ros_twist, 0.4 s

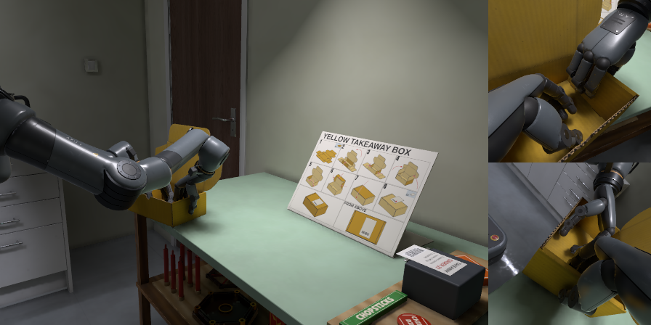R 587 -99 838, 0 -2 -100, -27 96 -2, 20, tips 17 32 123, 25 68 124, 6 69 125, -15 69 120. L 533 -18 837, -17 -62 -76, -98 8 15, 26, tips 17 -26 124, 25 -68 125, 6 -69 125, -14 -68 121. Base. Camera 56 -1101 1261, 58 78 -23, 80 -60 2

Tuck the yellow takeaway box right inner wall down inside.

right_twist: {linear: {x: -0.001, y: -0.003, z: 0.003}, angular: {x: 0.00, y: 0.00, z: 0.00}}
right_gripper: {position: 0.004}
right_thumb: {thumb_x: 0.000, thumb_y: 0.009, thumb_z: -0.005}
right_index: {index_x: 0.000, index_y: -0.007, index_z: -0.002}
right_middle: {middle_x: 0.000, middle_y: -0.004, middle_z: -0.002}
right_ring: {ring_x: 0.001, ring_y: -0.007, ring_z: 0.000}
left_twist: {linear: {x: 0.000, y: 0.000, z: 0.000}, angular: {x: 0.00, y: 0.00, z: 0.00}}
left_gripper: {position: 0.026}
left_thumb: {thumb_x: 0.000, thumb_y: 0.000, thumb_z: 0.000}
left_index: {index_x: 0.000, index_y: 0.000, index_z: 0.000}
left_middle: {middle_x: 0.000, middle_y: 0.000, middle_z: 0.000}
left_ring: {ring_x: 0.000, ring_y: 0.000, ring_z: 0.000}
cmd_vel: {linear: {x: 0.000, y: 0.000}, angular: {z: 0.000}}
